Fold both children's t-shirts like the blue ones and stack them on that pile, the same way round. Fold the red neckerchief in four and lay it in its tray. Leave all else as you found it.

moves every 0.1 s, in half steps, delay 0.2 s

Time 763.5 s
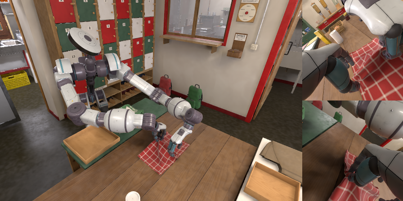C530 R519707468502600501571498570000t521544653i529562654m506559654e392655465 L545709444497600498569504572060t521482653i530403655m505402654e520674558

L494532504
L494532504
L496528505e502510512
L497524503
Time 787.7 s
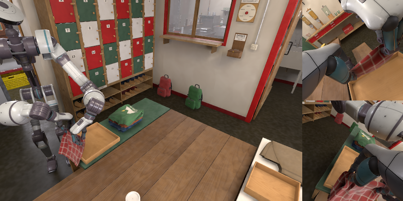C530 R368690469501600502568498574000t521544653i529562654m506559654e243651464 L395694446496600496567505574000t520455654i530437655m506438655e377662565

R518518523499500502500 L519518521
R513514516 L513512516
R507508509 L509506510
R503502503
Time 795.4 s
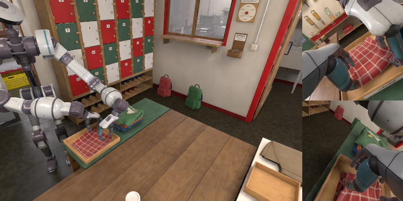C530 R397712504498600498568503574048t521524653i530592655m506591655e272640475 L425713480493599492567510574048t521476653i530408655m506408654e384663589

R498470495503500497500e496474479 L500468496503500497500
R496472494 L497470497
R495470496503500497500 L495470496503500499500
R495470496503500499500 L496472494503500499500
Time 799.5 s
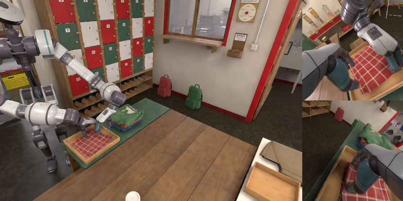C530 R391720497500600501567499574066t521515653i530602655m506601655e267642472 L424698479497600497567505574048t521476653i530408655m506408654e387660589

R497504497
hold
Rt500498500
hold
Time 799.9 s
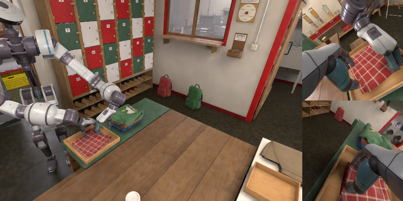C530 R391720496501600500567499574065t521516653i530601654m506601655e266643472 L424698479497600497567505574048t521476653i530408655m506408654e387660589

Rm500501500
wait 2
R500496500t500498501
R500490500
R501478498
R501468498t500501500
R500456500t500503499i500498500m500499500
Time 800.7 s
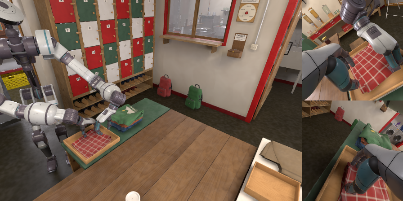C530 R391720496500600500567499574068t521514654i530601654m506602655e266642471 L424698479497600497567505574048t521476653i530408655m506408654e387660589

R499450502t501508499i500495500m500497500
R500466500t500500499i500499500m500499500
R500488500t500498500i500502500
Ri500503500m500501500
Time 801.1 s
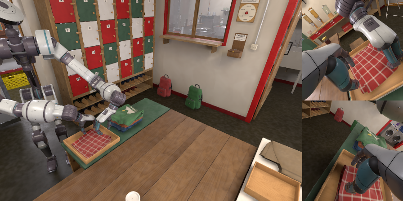C530 R391711496501600500567499574063t522517653i530599654m506601655e265639468 L424698479497600497567505574048t521476653i530408655m506408654e387660589

Rm500501500
Rt500499500i500501500m500502500 Lt500501500i500499500m500499500
R500494500500502500500t500495500i500505500m500505500 L499496502501498498500t500505500i500495500m500495500
R499484497t500492500i500508500m500508500 L499492502t500508500i500492500m500492500
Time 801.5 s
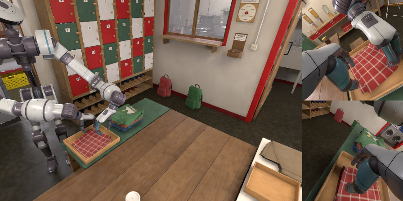C530 R391709496500600501567499574065t521515653i530601654m506601655e265638468 L424698479497600497567505574048t521476653i530408655m506408654e387660589

R493470495500504500500t500489500i500510500m500510500e491480481 L501482503500496500500t500511500i500489500m500490500
R490458493500508500500t500489500i500511500m500511500 L500472504500496500500t500511500i500489500m500489500
R488448488500508500500t500489500i500511500m500511500 L501464507500494500500t500512500i500489500m500489500
R484444487502508501500t500489500i500511500m500511500 L501462507500494500500t500512500i500489500m500489500
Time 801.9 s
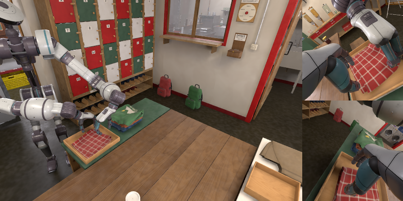C530 R390706496500600501568499573080t521508653i530608655m506608655e264637466 L424696479497600497566504575063t521483653i530400655m505400654e387660590

R480442485502510501500t500489500i500511500m500511500 L501460507500492500500t500512500i500489500m500489500
R479446482501510498500t500489499i500510499m500511500 L501460507500492500500t500511500i500489500m500489500
R479452482501510498500i500506499e470474469 L501460507500492500500t500511500i500489500m500489500
R478454480500510500500 L501460507502494501500t500510499i499491500m500489500
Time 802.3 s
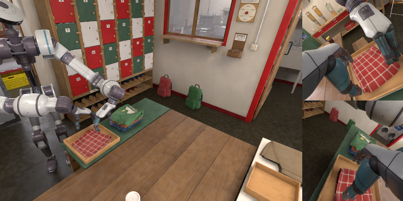C530 R388696494501600501572499569105t521495653i530621655m505621655e259632460 L424689480498600497563504577088t521496654i530388655m505388654e388658592

R475454478502510501500 L501460507502494501500t500509498i500492499m500490500
R471458477502510501500 L501460507500492500500i500495499
R470456474500510500500 L501460507500492500500
R469456471500510500500 L501458507500494500500
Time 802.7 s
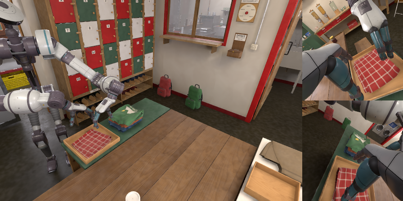C530 R382684489501600501578498562119t521487652i530629654m505630655e252626453 L424679482498600497558503581118t521511653i530373654m505373654e390656594

R465460470502510501500 L501460507500494500500
R463462469502510501500 L501460507500492500500
R462462466500510500500e454476476 L501458507500492500500
R460464466500510500500e454474476 L501458507500494500500
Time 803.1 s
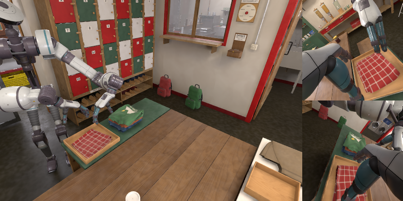C530 R375676483502600501583498556119t521486652i530629654m505630655e243623448 L425671484499600497554503584119t521514652i530370654m505370654e392655596

R459466465500510500500e450480479 L501460507500494500500
R456468461502510501500e450484480 L501462507502492501500
R455470457502510501500e446484483 L502460505500492500500
R453474458500510500500e445484485 L502460505500494500500
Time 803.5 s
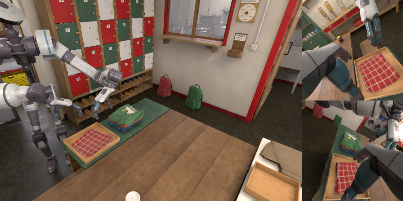C530 R367668476502600501587498550119t521486652i530629654m505630655e233618443 L425662485499600497549503587119t521514652i530370654m505370654e394652597

R456478461500508500500e447486486 L501464507500494500500
R460482466500506500500 L499468506502494501500
R472488475502504501500 L500478504
R483492484500504500500 L502486501500498500500
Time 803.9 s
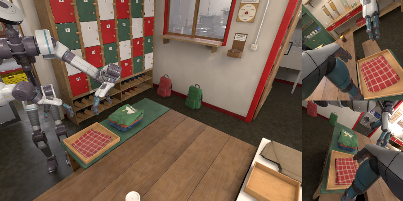C530 R357662467503600501590497544119t521486652i530629654m505630655e221615440 L425654486499600497545503589119t521514652i530370654m505370654e395650598

R492498492 L502496501
hold
hold
hold
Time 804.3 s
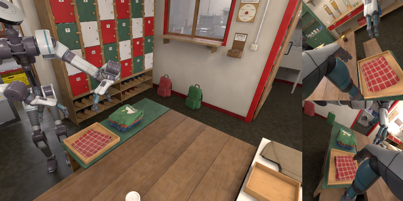C530 R353660464503600501591497541119t521486652i530629654m505630655e216614439 L425650487499600497543503590119t521514652i530370654m505370654e396649598

hold
hold
hold
hold
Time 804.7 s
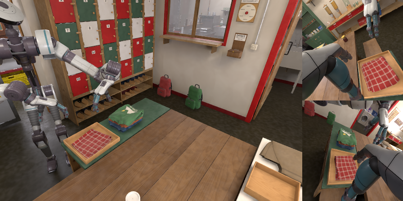C530 R353660464503600501591497541119t521486652i530629654m505630655e216614439 L425650487499600497543503590119t521514652i530370654m505370654e396649598

hold
hold
hold
hold
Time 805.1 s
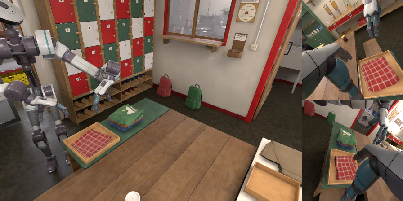C530 R353660464503600501591497541119t521486652i530629654m505630655e216614439 L425650487499600497543503590119t521514652i530370654m505370654e396649598

done
